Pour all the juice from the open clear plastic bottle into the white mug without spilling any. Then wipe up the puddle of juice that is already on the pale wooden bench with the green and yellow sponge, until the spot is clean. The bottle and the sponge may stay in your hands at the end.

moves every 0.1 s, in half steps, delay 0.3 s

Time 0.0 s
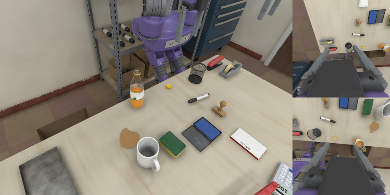C546 R541572400500600500421500439080e522492501 L621557422500600500421500439080e598501523

hold
R493496496499498497500
R481490493499494493500
R462482486499488484500
R444476479496484476500
R432480475494480471500
R428492478493480470500
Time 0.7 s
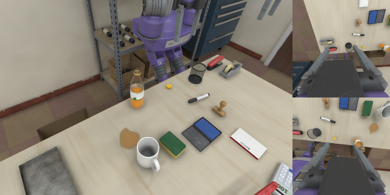C546 R539570399504600500423503436080e522492501 L621557422500600500421500439080e598501523

R429510481490480471500
R427526484487480471500
R427542489486480471500
R428554491483480471500
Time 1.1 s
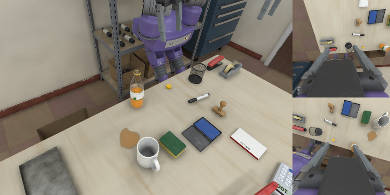C546 R524567394525597497435515426080e523492498 L621557422500600500421500439080e598501523

R429566494482482473500
R432576498481482475500
R435582501482484478500
R440586504480486481500
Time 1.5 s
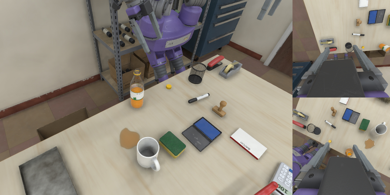C546 R509577392547588491450518415080e521493489 L621557422500600500421500439080e598501523

R444588506479486483500
R447590507481488484500
R449592508483488485500
R451592509483488485500
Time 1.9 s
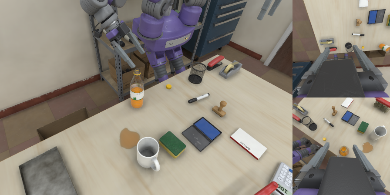C546 R495595392562577485463512408080e510497475 L621557422500600500421500439080e598501523

R459576506486490488500
R472554506490494493500
R485530504493496496500
R495512502
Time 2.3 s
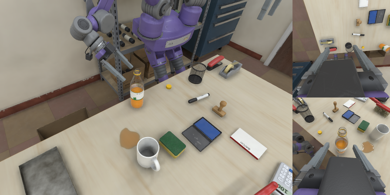C546 R485614394572567481472503404080e494508460 L621557422500600500421500439080e598501523

R500502500500500500500
R500500500
hold
R505504498
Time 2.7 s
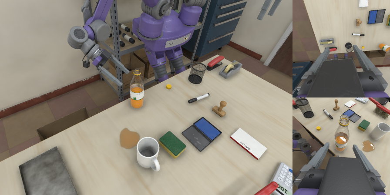C546 R482620395574564480475499403080e486514455 L621557422500600500421500439080e598501523

R515514496
R531530491
R545544486
R553550484
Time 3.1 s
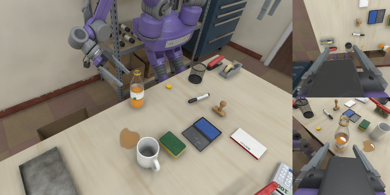C546 R483621395574564480474500403080e487514455 L621557422500600500421500439080e598501523

R554548485
R548540488
R538532492500500500493
R525522495
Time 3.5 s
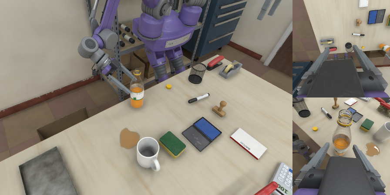C546 R492630392574564480474500403080e488518450 L621557422500600500421500439080e598501523

R515514496
R506506496
R503502499500500500493
hold
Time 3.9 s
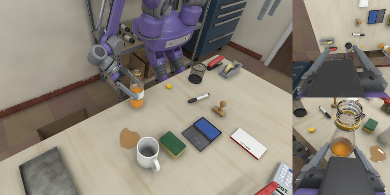C546 R500636390574564480474500403073e489522445 L621557422500600500421500439080e598501523

R500500500500500500493
hold
R500500500500500500493
hold
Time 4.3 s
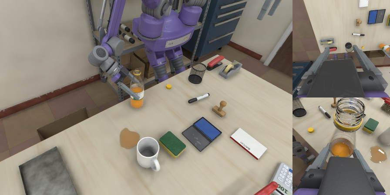C546 R500637390574564480474500403063e490523445 L621557422500600500421500439080e598501523

R500500500500500500493
R500500500500500500504
hold
R500492500
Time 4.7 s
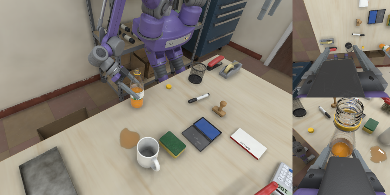C546 R500637390574564480474500403061e490523445 L621557422500600500421500439080e598501523

R500482500
R497464487497500505500
R492450467494500513500
R488454438488500521500
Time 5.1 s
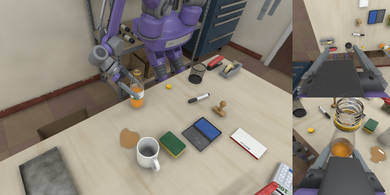C546 R500636389574564480474500403061e490522445 L621557422500600500421500439080e598501523

R483472413484502528500
R479488398482502531500
R478494395479502534500
R476496395479504534500
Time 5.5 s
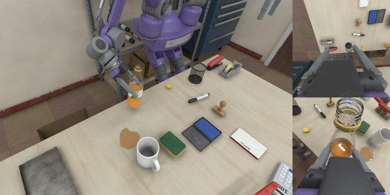C546 R498627380566571476475491404061e495515450 L621557422500600500421500439080e598501523

R476496395479504534500
R476500395480502535500
R476504395480502535500
R476506395479502534500
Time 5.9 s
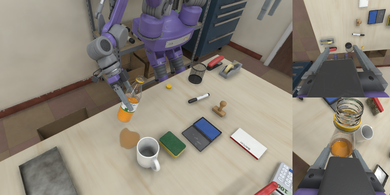C546 R493626358547581465478472406062e500515449 L621557422500600500421500439080e598501523

R476508395479502534500
R478510395479502534500
R476514395480502537500
R476516395480502537500
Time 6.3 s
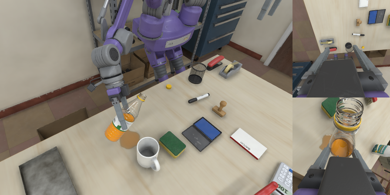C546 R488627336526584453487455412062e503519444 L621557422500600500421500439080e598501523

R477516397479502534500
R480514414481502529500
R486510437488502521500
R493506465492502512500
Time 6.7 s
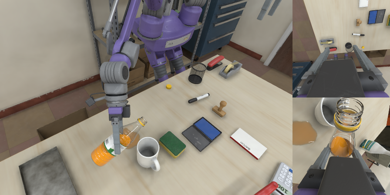C546 R483630313504581441500441419062e505528436 L621557422500600500421500439080e598501523

R497502487
hold
R500498500499500502500
R500500500
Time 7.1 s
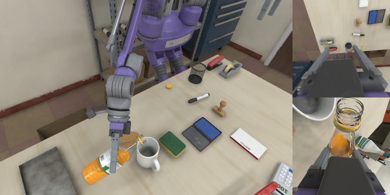C546 R481632302493576435507436424062e506538430 L621557422500600500421500439080e598501523

hold
R496498500496500507500
R492498498493500514500
R493498496488500521500
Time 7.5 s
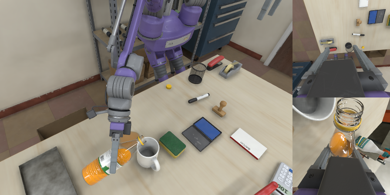C546 R481632302493576435507436424062e506538430 L621557422500600500421500439080e598501523

R493498496486500524500
R495496497488500523500
R496494498489500522500
R496494498491500518500
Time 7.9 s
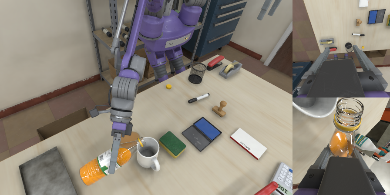C546 R479632301485570430515432428062e507538430 L621557422500600500421500439080e598501523

R498492499493500514500
R498492499494500513500
R500492500493500510500
R500494500494500508500
